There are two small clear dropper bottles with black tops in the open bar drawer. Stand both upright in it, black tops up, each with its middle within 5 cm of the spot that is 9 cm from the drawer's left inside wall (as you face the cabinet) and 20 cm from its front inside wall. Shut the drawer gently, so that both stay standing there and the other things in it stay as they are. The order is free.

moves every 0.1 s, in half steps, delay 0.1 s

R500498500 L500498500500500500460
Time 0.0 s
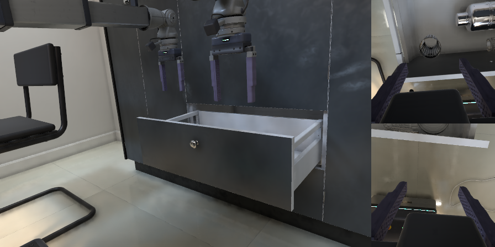C513 R525523399500600500573500431080e508460381 L487523488500600500573500431080e470460470

L510498502503508497460
L523498508509522495460
L543496512517540492460
L564492518524558490461
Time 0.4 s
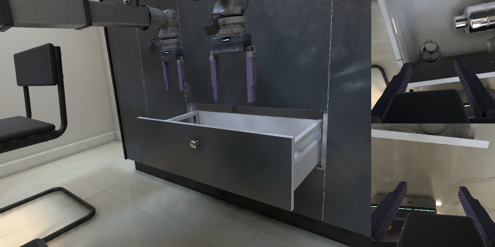C513 R526523399500600500573500431080e508460381 L491523489503600504565501424062e471460469

L578488522531570489500
L587484521534574491500
L587478520537574494500
L589474516541572496500
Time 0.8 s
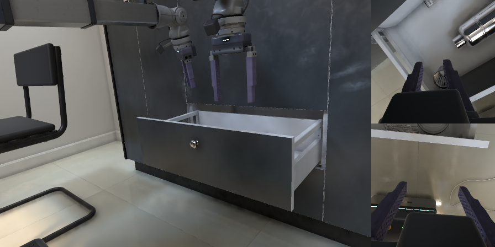C513 R526523399500600500573500431080e508460381 L507521493516597521522517404028e478460464

L588470513542572498500
L589466510544570499500
L586462508545568502500
L585460504546564504500
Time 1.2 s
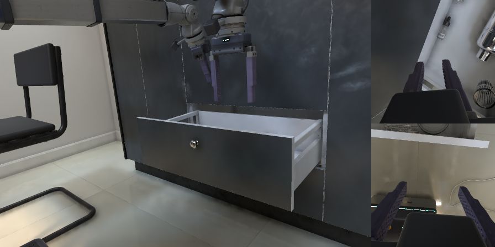C513 R526523399500600500573500431080e508460381 L526515496532587537474545415028e486460458

L571464502540552504500
L551472498529538504500
L529480499519522501500
hold
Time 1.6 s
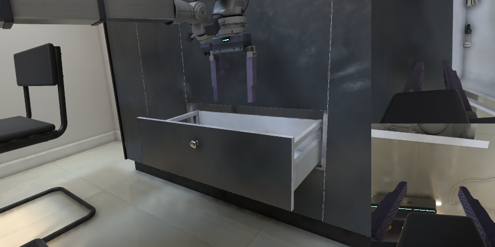C513 R526523399500600500573500431080e508460381 L539509496543578545447562442028e492460453

hold
L498498499500500500500
hold
L500498500
L507496505
L511496509
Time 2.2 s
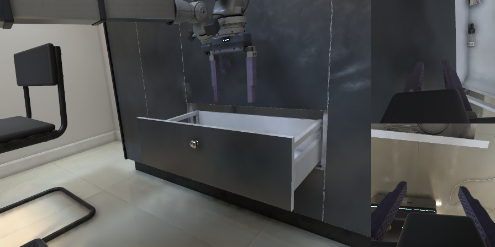C513 R526523399500600500573500431080e508460381 L540509496544577546446564445028e492460452

L513498510
L511498509
hold
L501496503
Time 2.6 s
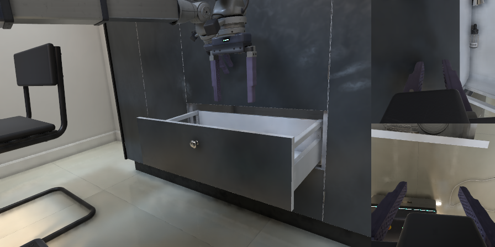C513 R526523399500600500573500431080e508460381 L542509498544577546446564445028e495460454

hold
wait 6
R498502499 L498502499
R498512499e498514499 L498510499e497514501
R498522499e500524500 L498522499e497524501
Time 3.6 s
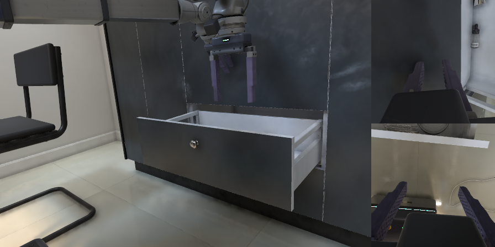C513 R526523399500600500573500431080e508460381 L543509498544577546446564445028e495460454

R500532500e500534500 L500530500e498534499
R500540500e500540500 L500538500e500540500
R500548500e500544500 L500546500e501544503
R498554499e500546500 L499554497e502546505
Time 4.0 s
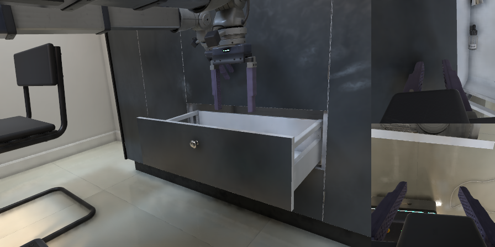C513 R526529399500600500573500431080e508467381 L543515498544577546447564445028e495467454

R498556499e500546500 L498554499e504546506
R500556500e500546500 L498552499e503546503
R500558500e500546500 L500552500e501546503
R501558498e500546500 L500550500e501546503
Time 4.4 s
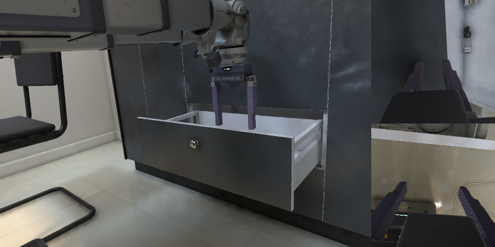C513 R525540399500600500573500431080e508477381 L542526498543578545446562444028e495477455

R499556497e501546498 L500550500e499546502
R498556499e500546500 L498550499e498546499
R500556500e500546500 L498548499e500546500
R500556500e500546500 L500548500e500546500
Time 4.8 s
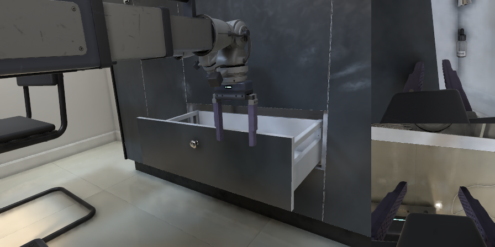C513 R525550399500600500573500431080e508487381 L542536498543578545446562444028e496487455

R500556500e500546500 L500550500e499546502
R498558499e500546500 L501552498e501546503
R498558499e500546500 L499552497e499546502
R500558500e500546500 L500550500e499546502
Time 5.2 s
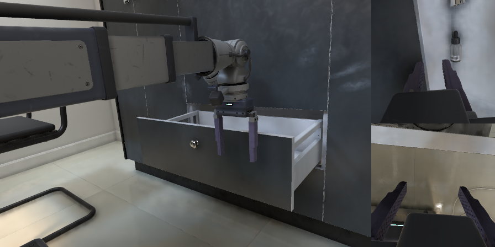C513 R526560399500600500573500431080e508497381 L542546498543578545446562444028e496497455

R500556500e500546500 L500548500e497546501
R500556500e500546500 L500550500e499546502
R498556499e500546500 L498550499e499546502
R500558500e500546500 L498552499e499546502
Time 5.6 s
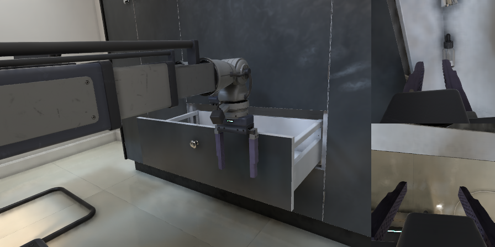C513 R525570399500600500573500431080e508507381 L543556498543578545446562444028e496507455

R500556500e500546500 L500550500e499546502
R500556500e500546500 L500548500e499546502
R498556499e500546500 L500548500e499546502
R498552499e500546500 L498546499e498546499
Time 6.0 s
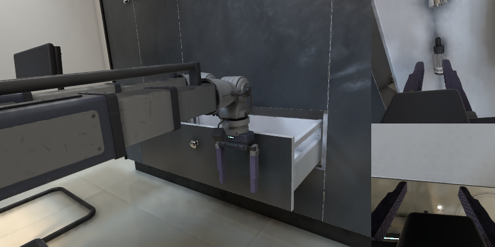C513 R526580399500600500573500431080e508517381 L543566498543578545446562444028e496517455

R500544500e500546500 L500538500e495546496
R500532500e500536500 L500528500e495536496
R500518500e500520500 L501516498501500498500e496520498
hold
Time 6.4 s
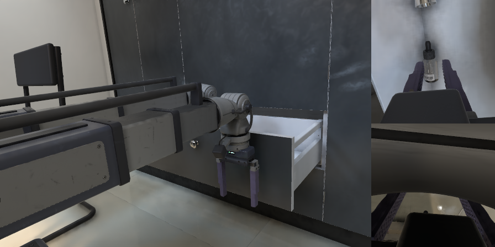C513 R525589399500600500573500431080e508526381 L543574498544577546446564445028e495526454

L498498499
hold
R500498500
hold
L500498500
L505498504
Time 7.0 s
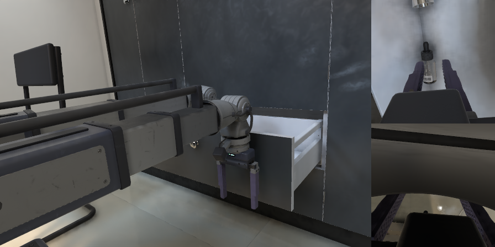C513 R525590399500600500573500431080e508527381 L542575498544577546447564444028e495527454

L509500510500502500500
L515502515497504501500
L518504519497504503500
L517508516495502507500
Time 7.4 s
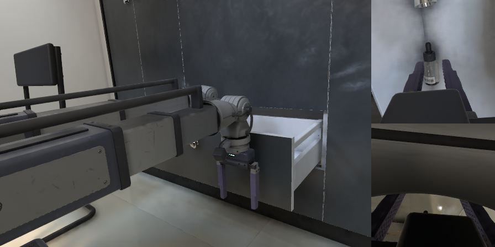C513 R525590399500600500573500431080e508527381 L544576500545577545446563445028e497527457

L512514514492500509500
L509516510489500511500
L507516509489500511500
L508516508488500512500
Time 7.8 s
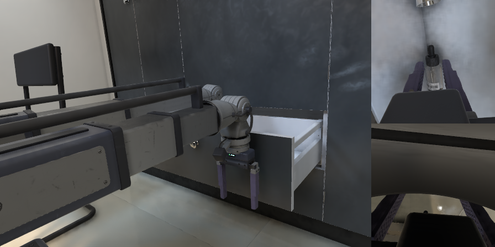C513 R526590399500600500573500431080e508527381 L547579503540582540442557442028e502527463

L508516506486500512500
L507516505486500512500
L505512504489500511500
L503510503492500509500
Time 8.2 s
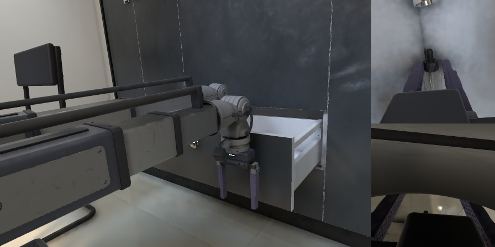C513 R525590399500600500573500431080e508527381 L549582504533589533437546437028e509527469

L500504500493500506500
L500502500497500503500
hold
hold
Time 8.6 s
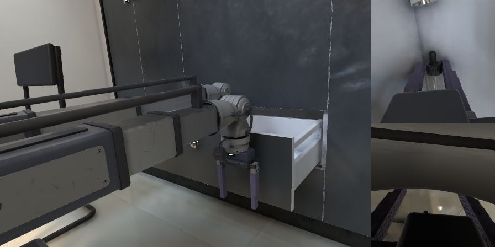C513 R525589399500600500573500431080e508527381 L549584505529591528435540435027e511527472

R500498500
R500496500 L500496500
R500494500
L500494500
hold
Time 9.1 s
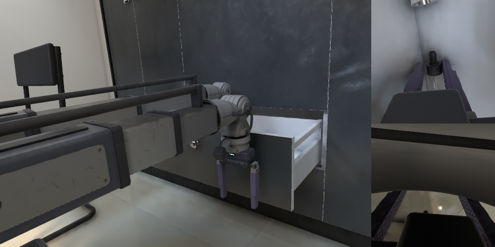C513 R526589399500600500573500431080e508526381 L549584505528592528435540435027e512526472

hold
hold
L500496500500500500490
hold
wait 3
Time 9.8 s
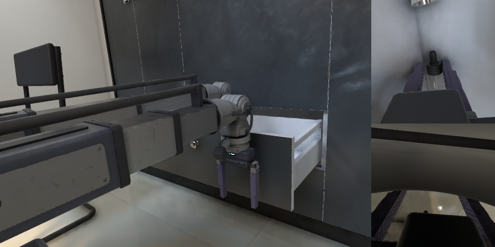C513 R526589399500600500573500431080e508526381 L549584505528592528435540435025e512526472

hold
hold
L500496500500500500492
hold
hold
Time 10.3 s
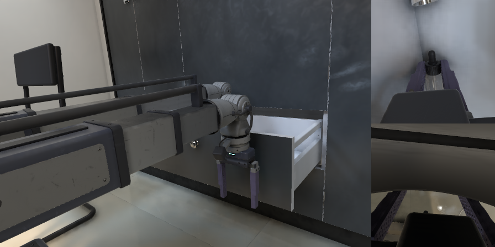C513 R526589399500600500573500431080e508526381 L549584505528592528435540435022e512526472

L498492499503500497500
L495488496508498492500
L492486488508486492500
L489488480507470494500
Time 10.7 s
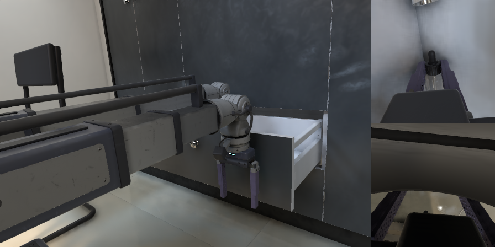C513 R526589399500600500573500431080e508526381 L549583504531590531438544436022e510526470

L486494477504454500500
L486496477502446501500
L488498477502442501500
L486496481502444501500
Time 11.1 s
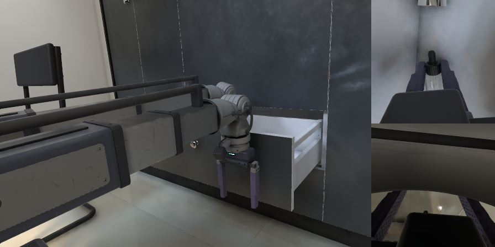C513 R526589399500600500573500431080e508526381 L546582500520589542462546420022e512526460

L488500488497450501500
L491504496493458501500
L496506500491476501500
L499506502489492500511
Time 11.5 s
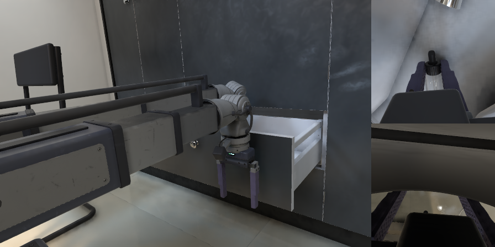C513 R525589399500600500573500431080e508526381 L544583498504590544491544411022e520526457

L497504501
hold
hold
L500498500500500500500
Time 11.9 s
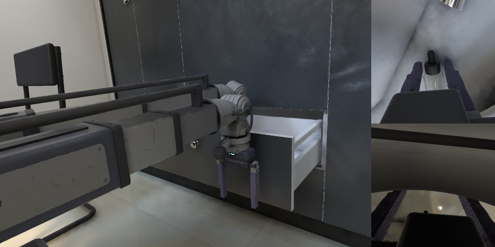C513 R526589399500600500573500431080e508526381 L544584498504592540492540409033e521526459

hold
hold
R500494500 L500492500
R500480500e500484500 L500480500e500484500
R498466499e500468500 L500464500e502468501
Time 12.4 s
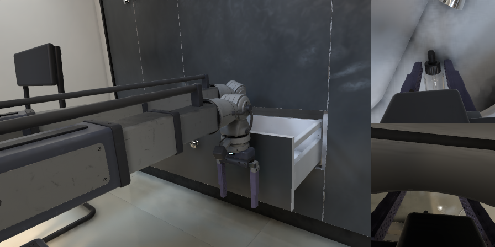C513 R526588399500600500573500431080e508526381 L544583498504592540492540409033e521526459

R498458499e498462499 L500458500e502462501
R500466500e500468500 L500464500e500468500
R500482500 Le500484500
hold
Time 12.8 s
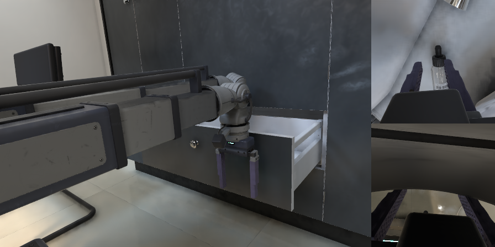C513 R526582399500600500573500431080e508519381 L544576498504592540492540409033e521519459

hold
hold
hold
L490504498491500496523
L481510499481502490500
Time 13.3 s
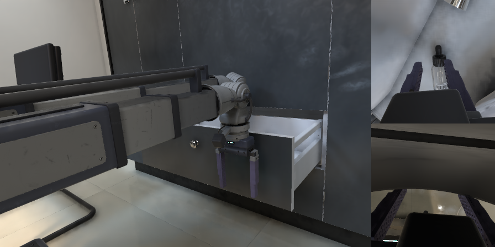C513 R525582399500600500573500431080e508519381 L544576498504592540492540409033e521519459

L470516498468504482500
L472512495460504477500
L472504499458504471500
L478492501463504469500
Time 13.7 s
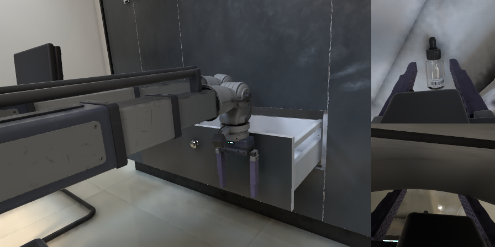C513 R525582399500600500573500431080e508519381 L539580497515597521493522403055e510519469

L483486504472504475500
L490486502480504481500
L497490501489502489500
hold
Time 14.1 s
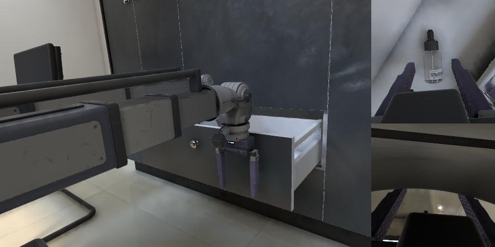C513 R525582399500600500573500431080e508519381 L536578498533595499492502400056e497519481

L501496498
hold
L500498500
R500508500e500510500 L500508500e501510503
R500522500e500524500 L500522500e500524500
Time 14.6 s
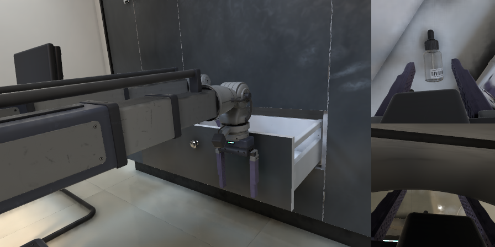C513 R525582399500600500573500432080e508519381 L536578498534594498493500400056e496519482

R500534500e500536500 L498534499e500536500
R500534500e500536500 L498532499e500536500
R500520500e500524500 L500520500e500524500
hold
